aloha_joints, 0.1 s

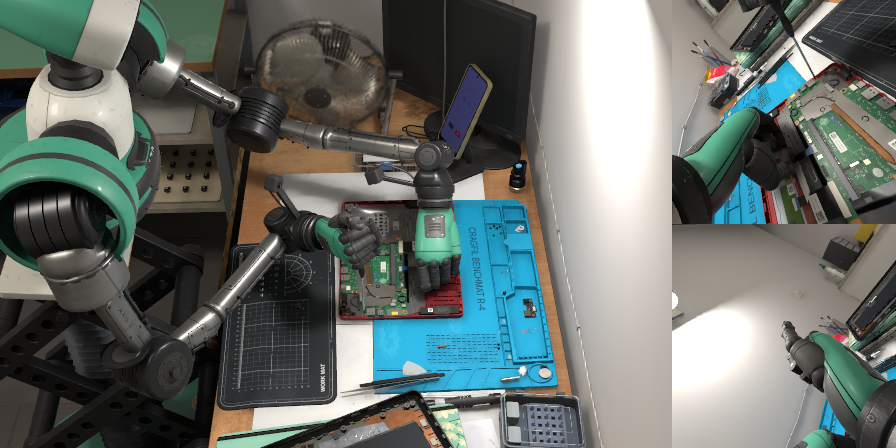R joints 19 8 -53 97 82 88 -4, 496 -65 214, 95 5 32, -1 -98 18, 0, tips 54 100 77, 23 46 56, 5 45 53, -13 42 46, -29 41 43. L joints 53 4 -34 57 60 -81 -68, 555 -10 10, 0 1 -100, 6 100 1, 1, tips 18 -35 106, 18 -59 108, 7 -43 74, -10 -40 65, -21 -39 59. Torso joints 226. Base. Camera 439 -1183 1246, -2 73 -68, 100 -3 -6
[0.932, 0.064, -0.596, 0.997, 1.039, -1.418, -1.195, 0.01, 0.018, -0.035, 0.106, 0.018, -0.059, 0.108, 0.007, -0.043, 0.074, -0.010, -0.040, 0.065, -0.021, -0.039, 0.059, 0.327, 0.139, -0.932, 1.693, 1.424, 1.541, -0.064, 0.00, 0.054, 0.100, 0.077, 0.023, 0.046, 0.056, 0.005, 0.045, 0.053, -0.013, 0.042, 0.046, -0.029, 0.041, 0.043, 0.226, 0.000, 0.000, 0.000]

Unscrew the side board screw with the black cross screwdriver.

[0.932, 0.061, -0.599, 0.982, 1.034, -1.413, -1.200, 0.03, 0.018, -0.035, 0.106, 0.017, -0.062, 0.111, 0.006, -0.044, 0.075, -0.010, -0.040, 0.066, -0.021, -0.038, 0.059, 0.328, 0.137, -0.931, 1.685, 1.425, 1.540, -0.059, 0.00, 0.055, 0.100, 0.077, 0.023, 0.048, 0.055, 0.005, 0.047, 0.052, -0.013, 0.044, 0.046, -0.029, 0.042, 0.043, 0.226, 0.000, 0.000, 0.000]
